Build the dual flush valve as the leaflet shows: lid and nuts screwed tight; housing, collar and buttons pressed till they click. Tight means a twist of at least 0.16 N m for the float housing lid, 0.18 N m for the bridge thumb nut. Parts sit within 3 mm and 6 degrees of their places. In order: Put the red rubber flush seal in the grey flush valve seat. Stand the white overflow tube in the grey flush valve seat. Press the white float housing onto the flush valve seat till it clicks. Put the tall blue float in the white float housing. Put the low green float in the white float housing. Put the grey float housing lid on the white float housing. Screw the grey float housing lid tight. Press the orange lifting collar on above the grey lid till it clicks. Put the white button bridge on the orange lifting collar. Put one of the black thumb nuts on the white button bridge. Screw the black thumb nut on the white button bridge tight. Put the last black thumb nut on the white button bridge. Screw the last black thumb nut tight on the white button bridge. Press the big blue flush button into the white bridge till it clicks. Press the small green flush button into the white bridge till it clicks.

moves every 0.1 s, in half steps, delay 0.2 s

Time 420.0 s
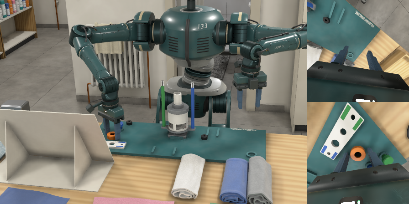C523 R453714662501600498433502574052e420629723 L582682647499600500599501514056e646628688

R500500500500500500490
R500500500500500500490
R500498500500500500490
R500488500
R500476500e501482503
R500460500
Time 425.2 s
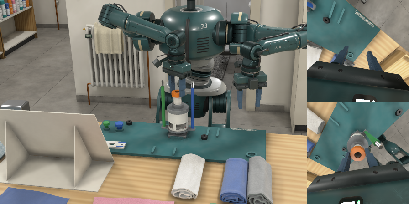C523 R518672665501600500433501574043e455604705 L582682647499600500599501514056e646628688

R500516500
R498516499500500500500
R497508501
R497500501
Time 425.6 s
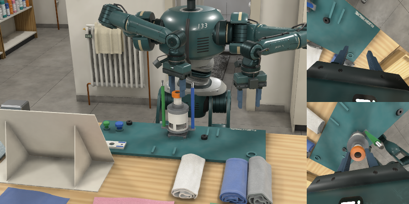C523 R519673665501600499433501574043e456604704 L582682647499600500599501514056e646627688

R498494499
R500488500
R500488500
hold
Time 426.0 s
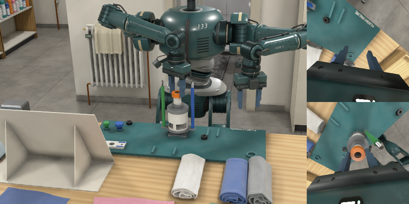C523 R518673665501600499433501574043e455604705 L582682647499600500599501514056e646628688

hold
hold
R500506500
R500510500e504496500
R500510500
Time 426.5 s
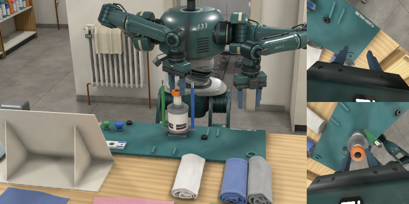C523 R519671665501600499433501574043e455604705 L582682647499600500599501514056e646628688

R500504500500500500514
R500502500500500500511
hold
R500500500
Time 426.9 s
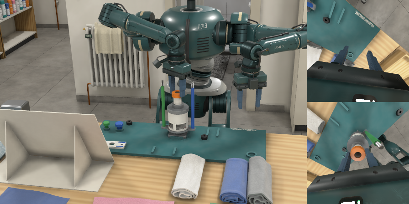C523 R519673665501600499433501574048e456603705 L582682647499600500599501514056e646628688

hold
hold
R500482500
R500466500
R498456499
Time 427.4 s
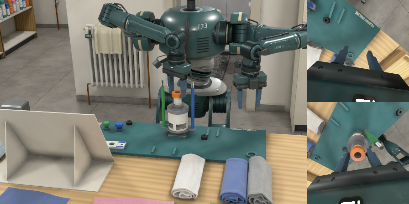C523 R518672665501600499433501574054e456603705 L582682647499600500599501514056e646628688

R497458496
R487470482502504501500
R477484463500508500503
R462496448500516500500
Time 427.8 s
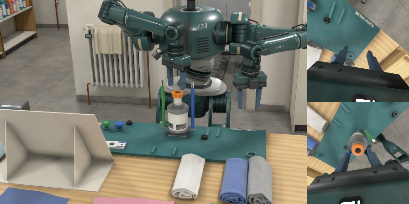C523 R518664665501600499433501574054e455601707 L582682647499600500599501514056e646628688

R448502441500522500496
R432512444500528500500
R420522451499534502500e475514505
R410528466499536502500e465512511
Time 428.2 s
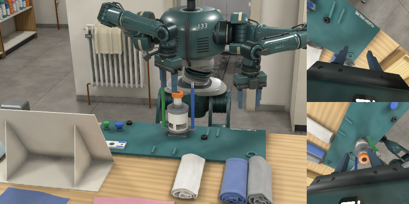C523 R507663652501600499446501584053e453604706 L582682647499600500599501514056e646628688

R407532480500536500500e456514515
R405538491500536500500e449518520
R406542498500534500500e449516523
R410546504500534500500
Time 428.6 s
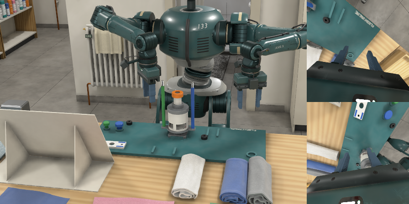C523 R487670647501600499471501596053e445607709 L582682647499600500599501514056e646628688

R410548507500534500500
R413554506499532502500
R417560504499530502500
R423568500500528500500
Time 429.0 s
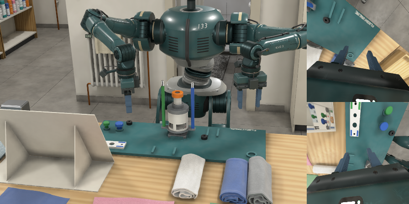C523 R470679647501600499492501600053e437610713 L582682647499600500599501514056e646628688

R429574497500528500500
R442578494500522500500
R458578494500518500500
R476568494
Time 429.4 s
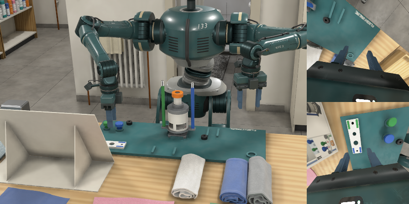C523 R453696647501600499515501599053e429620715 L582682647499600500599501514056e646628688

R490554497499504502500
R498530499e497526496
R500510500e495516502
Re498500504
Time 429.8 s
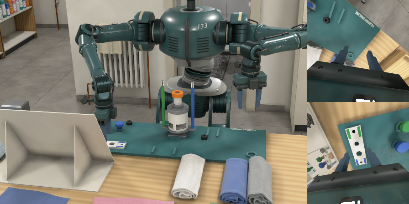C523 R450708646500600499520501598053e429627714 L582682647499600500599501514056e646628688

hold
hold
hold
hold
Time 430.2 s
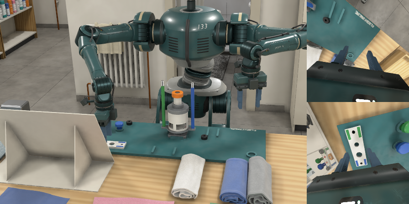C523 R450708646500600499520501598053e429627714 L582682647499600500599501514056e646628688

R500510500
R502520501
R502524501
R500524500
R498520499
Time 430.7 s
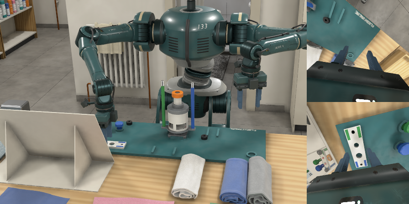C523 R450711646501600499520501598053e429629713 L582682647499600500599501514056e646628688

R498514499499500497500
R500508500
R500504500500500500500
hold
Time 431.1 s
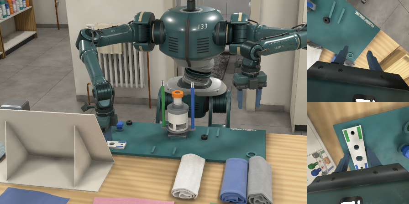C523 R450714646502600499520501598053e429631713 L582682647499600500599501513056e646628688

hold
R500498500500500500460
R500498500500500500460
R500500500500500500460
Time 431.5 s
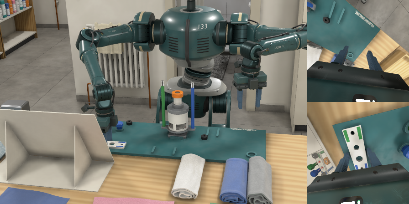C523 R450715646501600499520501598052e429631713 L582682647499600500599501514056e646628688

R500500500500500500490
R500498500500500500490
R500488500500500500490
R500476500
R500460500
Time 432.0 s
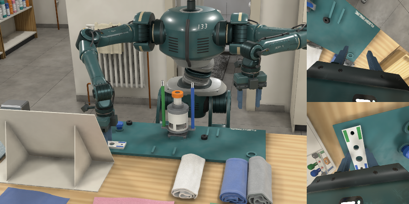C523 R450714646501600499520501598043e429630713 L582682647499600500599501514056e646628688

R499450502
R500452500
R500466500
R500482500
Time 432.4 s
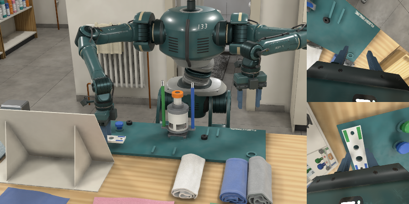C523 R450707646501600498520501598043e428627715 L582682647499600500599501514056e646628688

hold
hold
hold
R503480499
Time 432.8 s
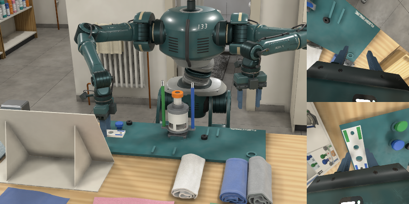C523 R450702646501600499520501598043e428625715 L582682647499600500599501514056e646628688

R507460499
R518438496
R530426495
R547418493500502500500e522456493
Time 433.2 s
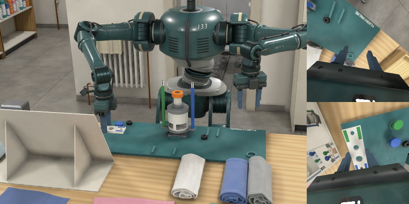C523 R451694646501600498520501598043e428622716 L582682647499600500599501514056e646628688

R561420496e528454490
R571424499
R575430503
R579436510500502500500
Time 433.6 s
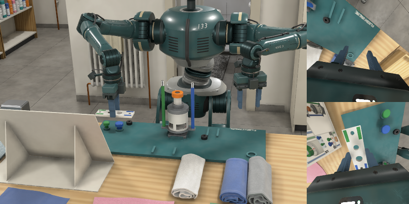C523 R463677645501600498520501598043e433613714 L582682647499600500599501514056e646628688

R580442515
R585446520500502500500
R586450525
R587454532501502498500e538462497
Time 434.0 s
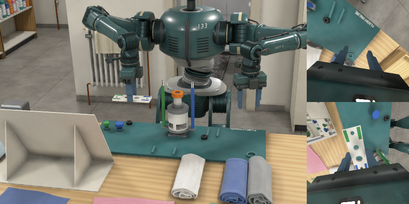C523 R478666648501600498521501598043e438607713 L582682647499600500599501514056e646628688

R587458537
R586466539500502500500
R586472539
R581482538
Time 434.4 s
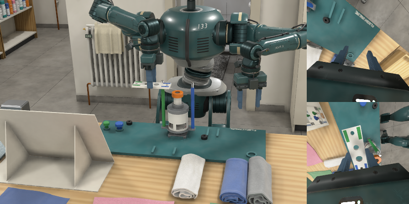C523 R497657655501600499523501597043e446599712 L582682647499600500599501514056e646628688

R578488537
R566498530
R549504523
R526504511
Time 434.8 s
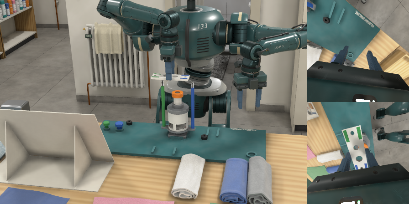C523 R514653663500600499523501597043e454595711 L582682647499600500599501514056e646628688

hold
hold
R500500500
hold
R500508500
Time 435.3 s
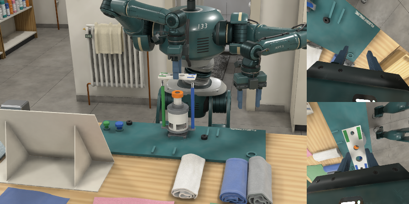C523 R519654665501600499523501597043e458594710 L582682647499600500599501513056e646628688

R500514500501502498500
R498516499
R498514499
R500512500e504498500
R500512500
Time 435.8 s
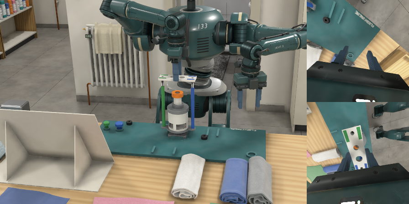C523 R519657665501600499524500597043e457596709 L582682647499600500599501514056e646628688

R500510500
R500508500
R500504500
R500502500
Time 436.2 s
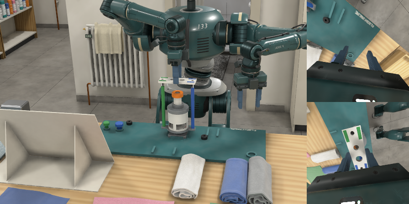C523 R519659665501600499524500597043e458595709 L582682647499600500599501514056e646628688

hold
hold
R500506500
R500512500
R500516500
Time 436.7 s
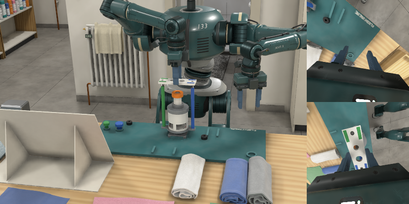C523 R519660665501600499524500597043e458596709 L582682647499600500599501514056e646628688

R500516500
R500514500
R500510500
hold
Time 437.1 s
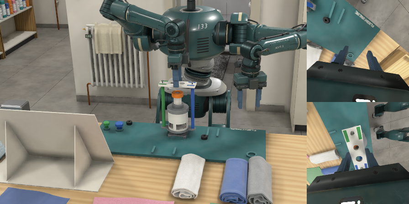C523 R519663665501600499524500597043e457597708 L582682647499600500599501514056e646628688

R500502500
hold
hold
R500502500500500500514
R500502500500500500511
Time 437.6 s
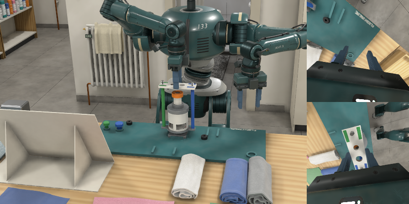C523 R519664665501600499524500597043e458597708 L582682647499600500599501514056e646628688

hold
hold
hold
hold
R500486500 L499512502501490498480
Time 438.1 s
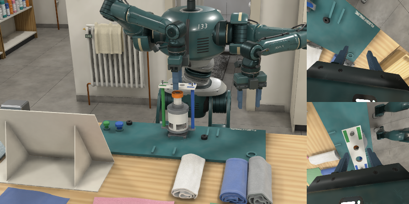C523 R519664665501600499524500597054e458597708 L582682647499600500599501514056e646628688

R497474501 L500524504503478499500
R485472503 L498530512502462501500
R471480507 L495528518500450500500
R449486516 L491524522498442499500
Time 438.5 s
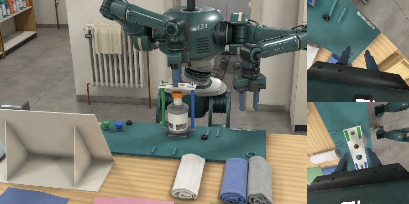C523 R518660665501600499524501597054e457596709 L582686648499600501596500529036e646629688

R428490521 L487522525500438500500
R411496528e428498546 L484524526500436500500e498500499
R403502530e425502553 L481524524500438500500
R401506534 L477522522500438500500
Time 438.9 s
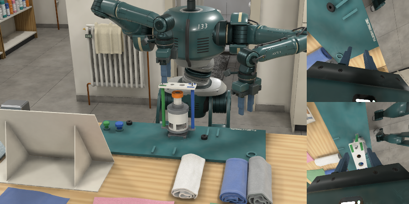C523 R506658669501600499524501597054e448595714 L580691653499600501577500563036e647631688

R402510536 L475522521500436500500
R404514540 L475522518500436500500
R406518541 L473522517500438500500
R408524542e439528569 L472524519500436500500
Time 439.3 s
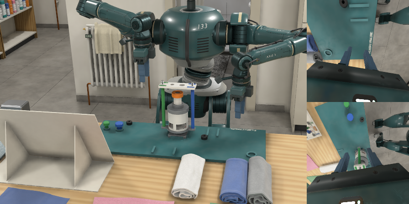C523 R485659676501600499524501597054e431598726 L575696657500600501541499591036e645631686

R410528543 L472524519500436500500
R419534543 L472524519502438501500e479500484
R428538539 L472524519502438501500e479502484
R448540529 L476526519500440500500
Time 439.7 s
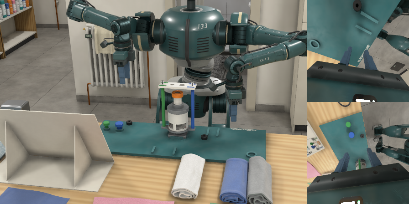C523 R463666686501600498524501597054e415607745 L569702662500600501489499599036e640633682

R468538517 L479530518500444500500
R487526507 L487536516500456500500
L488534510499470502500
R500500500 L473520495493484512500
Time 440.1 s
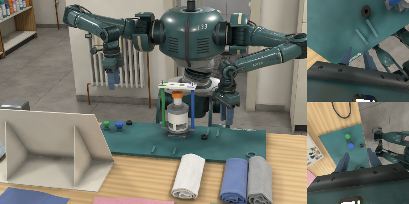C523 R456673691501600499524501597054e411613751 L565707666500600502454499589036e637634680

L458504478488496523500
L444494466481500531500
L436494459479500536500
L435492461478500538500
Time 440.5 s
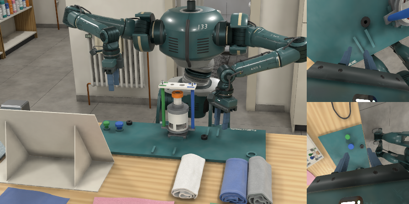C523 R455673691501600499524501597054e410614752 L558710663489599495446498584036e636638679

L440492464480500534500
L455492474485500524500e496506498
L473496483490500515500
L489498492
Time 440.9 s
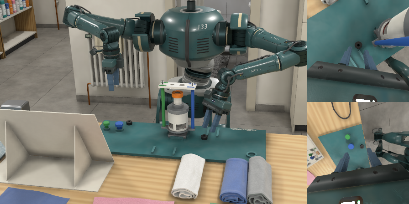C523 R455673691501600499524501597054e410614752 L544709656464592481446496584036e637642680

L496500498
hold
hold
L500512500497498501500
L500522500495498502500
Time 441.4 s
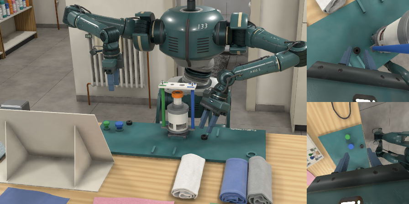C523 R456673691501600499524501597054e410613752 L542708654460589479446496584036e636642679

L502528501
L500526500
L500522500
L500516500
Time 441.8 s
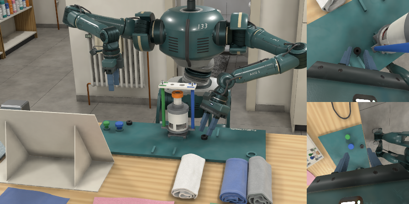C523 R456673691501600499524501597054e410613752 L542712654460588476445498584036e636644679

hold
L500504500500500500464
hold
hold
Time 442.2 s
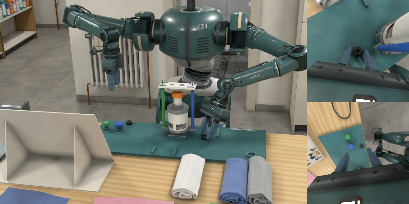C523 R455673691501600499524501597054e410613752 L542716655460588476445498584036e636646679

hold
L500498500
L500488500
L500474500
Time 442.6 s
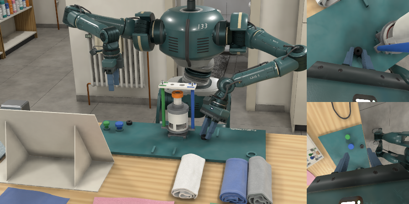C523 R455673691501600499524501597054e410613752 L542716655460588476445498584025e636646679

L500460500
L504456502501500498500
L526474516509500487500
L548498532518500474500
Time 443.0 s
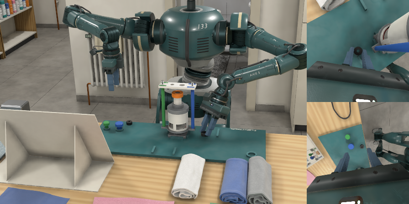C523 R455673691501600499524501597054e410613752 L542711654460588476445498584024e636644680

L567510544524500463500e499472497
L573510550527500458500
L571508549526500459500
L562508542522500466500
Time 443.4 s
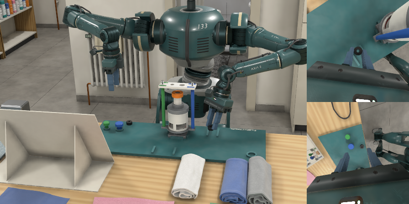C523 R456673691501600499524501597054e410613752 L551708660475596486445498584024e637639680

L537504524515500481500
L513502509506500492500
hold
hold
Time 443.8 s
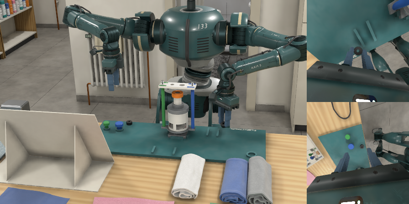C523 R456673691501600499524501597054e410613752 L563710668498600501445498583024e637636680

L500480500500498500500
L500456500498496499500
L500430500498486499500
L498414499501476498500
